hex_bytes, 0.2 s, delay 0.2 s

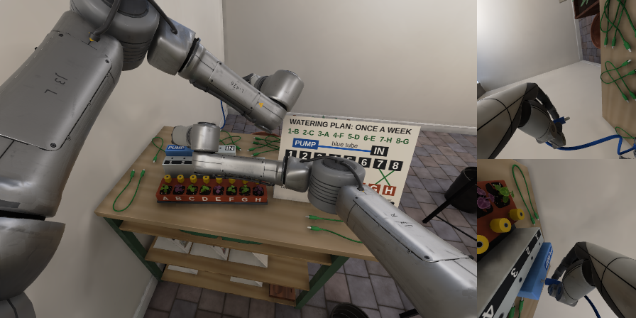R -183 457 602, 8 66 75, -98 -8 18, 0, tips 17 38 133, 18 61 135, 7 48 67, -11 47 60. L -32 282 618, -88 36 30, -32 1 -95, 0, tips 18 -39 121, 19 -61 124, 7 -48 68, -11 -46 60. Base. Head 10 42. Camera 599, 0 67 74, 100 0 0

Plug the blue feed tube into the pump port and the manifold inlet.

81B7F580C800800800FFF80D8207F08047E77ED800800800800800800800800800800800800FFF800800800800800800800800800800800800800800800800800
